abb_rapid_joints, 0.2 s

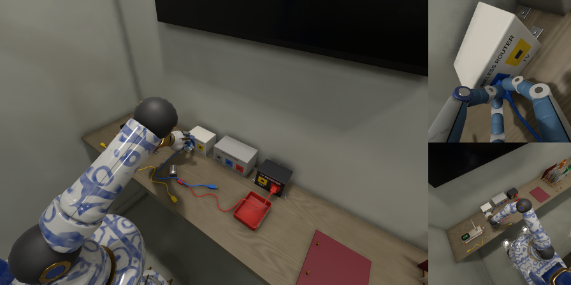R joints 8 55 43 109 48 -48 123, 652 196 56, 77 3 -64, -64 -3 -77, 3, tips 0 -2 140, 14 5 145, -13 2 146. Torso joints 495. Base. Camera 127 -352 705, 61 46 -65, 62 -79 2
MoveAbsJ [8.2,55.1,43.4,108.5,48.4,-48.2,123.5], vmax, fine, tool0;
g_MoveTo 3.3;
Set_thumb [0.0,-1.8,140.2];
Set_index [13.6,4.6,145.3];
Set_middle [-12.6,2.3,145.5];
Set_torso [494.5];
Set_base [0.0,0.0,0.0];

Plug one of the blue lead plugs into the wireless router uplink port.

MoveAbsJ [7.9,55.3,43.4,108.3,48.6,-48.4,123.4], vmax, fine, tool0;
g_MoveTo 5.5;
Set_thumb [0.0,-3.4,140.4];
Set_index [15.0,5.3,145.5];
Set_middle [-13.8,2.8,145.7];
Set_base [0.1,0.0,0.0];
